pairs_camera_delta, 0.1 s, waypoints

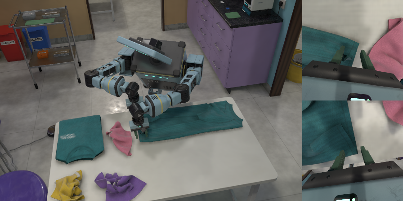R -93 85 1936, 11 75 66, -98 18 -5, 49. L -58 213 1789, 12 74 66, -98 20 -4, 49. Base. Camera 2172, -5 -76 -65

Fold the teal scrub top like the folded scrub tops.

R: position x=+3 y=+22 z=+20 rotation rx=+0.1 ry=+0.6 rz=-0.8 | L: position x=+4 y=+22 z=+19 rotation rx=-0.2 ry=+0.6 rz=-0.7 | base forward=+0 left=+0 turn_left=+0.0
